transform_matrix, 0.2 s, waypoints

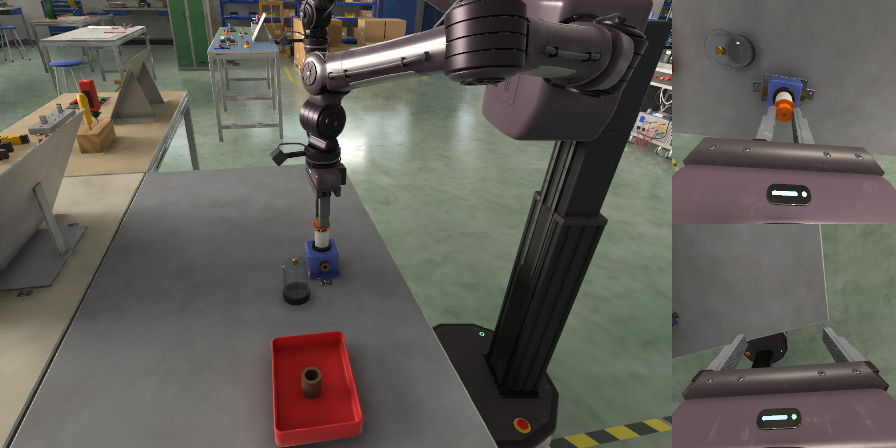R 553 -268 1125, 0 0 -100, 0 -100 0, 110. L 531 189 983, 0 0 -100, 23 -97 0, 22. Camera 523 923 1400, -3 -86 -51, -100 2 2
right matrix: 1.000 0.000 -0.002 0.553 0.000 -1.000 0.001 -0.268 -0.002 -0.001 -1.000 1.125; gripper: 0.110
left matrix: 0.972 0.234 0.005 0.531 0.234 -0.972 -0.003 0.189 0.004 0.004 -1.000 0.983; gripper: 0.022

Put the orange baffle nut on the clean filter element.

right matrix: 1.000 0.000 -0.002 0.553 0.000 -1.000 0.000 -0.268 -0.002 0.000 -1.000 1.125
left matrix: 0.972 0.234 0.004 0.531 0.234 -0.972 -0.003 0.189 0.003 0.004 -1.000 0.977; gripper: 0.013
